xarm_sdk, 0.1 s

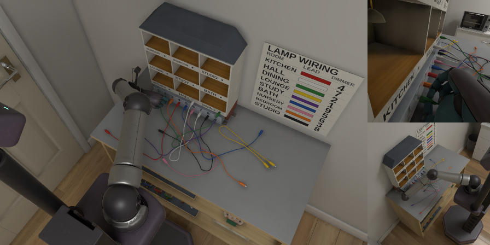R 635 250 20, 49 -19 -85, -2 -98 21, 1, tips 17 35 106, 19 56 108, 6 46 63, -10 43 55, -22 42 50. Base. Camera -88 -370 1327, 43 30 -85, 51 -86 -5
arm.set_servo_cartesian([635.2, 250.1, 19.9, 165.8, -29.1, 6.0])
arm.set_gripper_position(5)
arm.move_thumb(17.3, 35.4, 105.8)
arm.move_index(19.2, 56.4, 107.9)
arm.move_middle(6.3, 45.5, 62.6)
arm.move_ring(-9.9, 43.5, 55.5)
arm.move_little(-21.8, 42.4, 50.3)
base.move(0.0, 0.0, 0.0)

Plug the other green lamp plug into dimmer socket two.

arm.set_servo_cartesian([645.1, 250.5, 20.9, 165.9, -29.2, 6.1])
arm.set_gripper_position(0)
arm.move_thumb(20.3, 52.4, 95.8)
arm.move_index(22.2, 39.4, 95.8)
arm.move_middle(6.3, 45.5, 62.7)
arm.move_ring(-10.0, 42.7, 55.7)
arm.move_little(-21.6, 42.0, 50.6)
